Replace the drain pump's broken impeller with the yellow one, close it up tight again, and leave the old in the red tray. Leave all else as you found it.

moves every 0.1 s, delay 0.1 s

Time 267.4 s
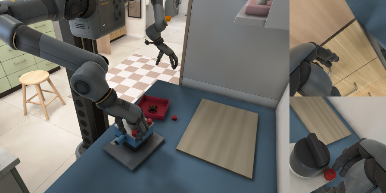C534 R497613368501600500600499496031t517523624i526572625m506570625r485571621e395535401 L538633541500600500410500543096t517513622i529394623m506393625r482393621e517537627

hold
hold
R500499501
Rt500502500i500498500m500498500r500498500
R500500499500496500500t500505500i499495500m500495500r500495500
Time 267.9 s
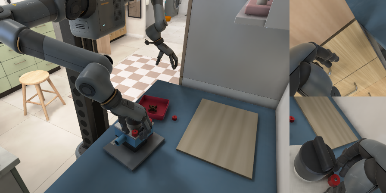C534 R499613371500600500600500504031t517523624i526571625m506570625r485571621e397538400 L538633541500600500410500543096t517513622i529394623m506393625r482393621e517537626

R500500500500492500500i500495500m500495500
R501500501500493500500t500505500i499494500m500495500r500495500
Rt500505500i499494500m500495500r500495500
R500500500500499500500i499494500m500495500r500495500
Rt499500500i500499500m500494500r500495500
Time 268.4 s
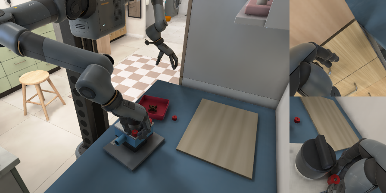C534 R499614370500600500599500512017t517530624i525563625m506562625r486563621e397541400 L538633540500600500410500543096t517513622i529394623m506393625r482393621e517537626

Rm500494500r500495500
R499500500t500505499i500495499m500499500r501494500
R499500500500507500500t502519494i499487496m500496497
R499500500500514500500t503528490i499483494m500494496r500497500
R499500500500518500500m500493496
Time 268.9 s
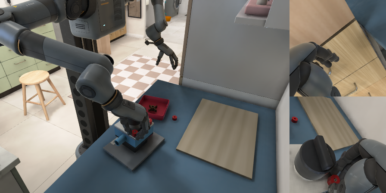C534 R499614370500600500600500506013t516531623i525562625m506559625r487555621e397540400 L538633540499600500410499543096t517513622i529394623m506393625r482393621e517537626

R499500499500519500500t505525491i499483494r500499500e498480501
R500500499500519500500m500491496
R500500500500519500500t508527489i498481493m500490496
R499500500500519500500t508528489
R499500500500518500500t508525491i499484494m500492497
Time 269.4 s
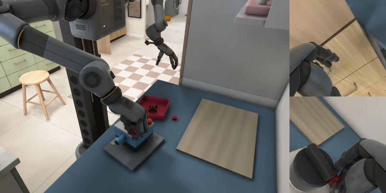C534 R499614371500600500596500472011t514533623i525561625m506560625r487554621e395533401 L538633541499600500410499543096t517513622i529394623m506393625r482393621e517537627

R500500500500513500500
Rt508528489i498481493m500490496
Rt509531486i498479491m500489495
Rt509534484i498477490
hold
Rt510534484
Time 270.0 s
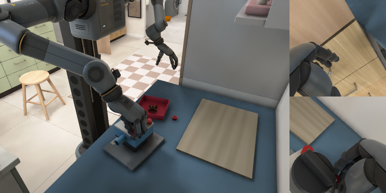C534 R499614371500600500591500458011t514533623i525561625m506559625r487554621e393537402 L538633540500600500410500543096t517513622i529394623m506393625r482393621e517537626

R499500500
R499499501
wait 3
Rt507521493i499486495m500493497
Rt501504499i500497499m500499499
Rt500499500i500501500m500501500r500501500
Rt500499500i500501500m500501500r500502500
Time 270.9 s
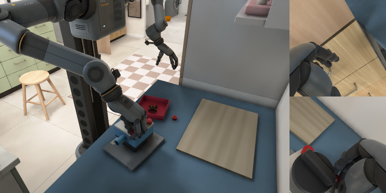C534 R499613371500600500591500458012t514533623i525562625m506561625r487554621e393537402 L538633540499600500410499543096t517513622i529394623m506393625r482393621e517537626

R500499500t501498500i500501500m500501500r500503500
R500497500t501498500i500502500m500502500r500503500
R500490500t501493499i501506499m500507499r499510500
R500481501t501492500i501508499m500509499r499511500
R503469504500498500500t502494500i500505499m500506499r499511500
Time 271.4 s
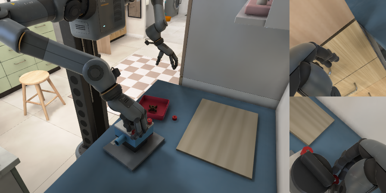C534 R499612371500600501591500458021t515529623i525566625m506565625r486559621e393536402 L538633540500600500410499543096t517513622i529394623m506393625r482393621e517537626

R507462509500494500500m500502500r499507500
R514469516500489500500i500499500
R519482522500486500500e514481495
R520496522500486500500e519475494
R517504518500487500500e522472495
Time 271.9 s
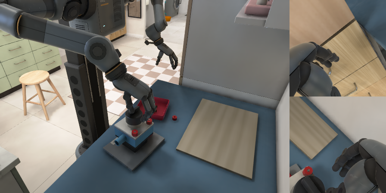C534 R504597377500600500596500471031t517523623i526571625m506570624r485571621e395527402 L538633540500600500410500543096t517513622i529394623m506393625r482393621e517537626

R514507515500489500500e517487495
R515510517500488500500
R520516524501484500500
R524520528501482500500
R525521529500481499500
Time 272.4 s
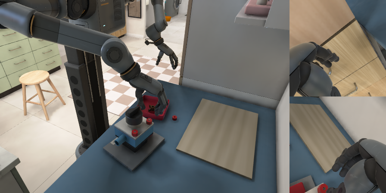C534 R513602388500600500600500496031t517523623i526570625m506570624r485571621e403530398 L538633541500600500410500543096t517513622i529394623m506393625r482393621e517537626

R525521530500481499500
R525520530500481500500
R525520529500481500500
R524520528500481500500
R524521529500481499500
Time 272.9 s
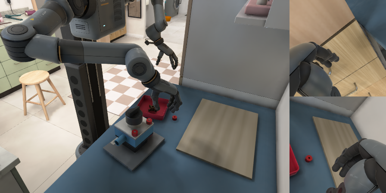C534 R526613404500600500595500531031t517523623i526570625m506570624r485571621e416552396 L538633541500600500410500543096t517513622i529394623m506393625r482393621e517537626

R524522528500482499500
R523524528500482500500
R522525526500483500500
R517523520500487500500
R509518511500493499500
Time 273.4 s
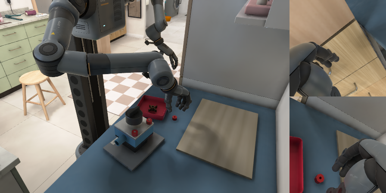C534 R539626419500600500579500562031t517523623i526570625m506570624r485571621e434565399 L538633540500600500410500543096t517513622i529394623m506393625r482393621e517537626

R503511504
R500504501
R499501500500500500500
hold
hold
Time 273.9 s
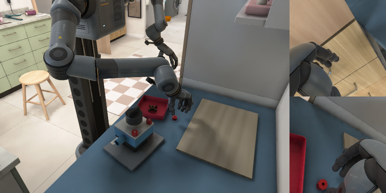C534 R541631422500600500574499567031t517523623i526570625m506570624r485571621e438568401 L538633540500600500410500543096t517513622i529394623m506393625r482393621e517537626

R499502500
R497507501
R496515501
R496521502
R497521502
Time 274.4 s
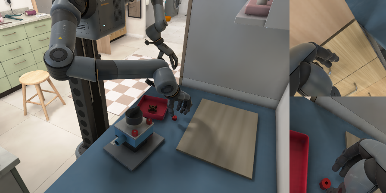C534 R541634422500600500574499567031t517523623i526570625m506570624r485571621e437570402 L538633540500600500410500543096t517513622i529394623m506393625r482393621e517537626

R499515501
R500508499
R499503500
hold
hold
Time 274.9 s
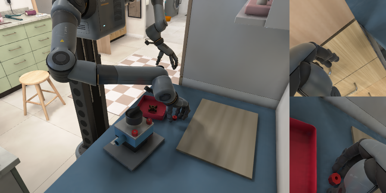C534 R540641422500600500574499567031t517523623i526570625m506570624r485571621e437572403 L538633540500600500410500543096t517513622i529394623m506393625r482393621e517537626

Rr500499500
Rt500505500i500495500m500495500r500495500
hold
Ri500495500m500495500r500495500
Rt500503500i500495500m500495500r500495500
Rt500503500i500495500m500495500r500495500
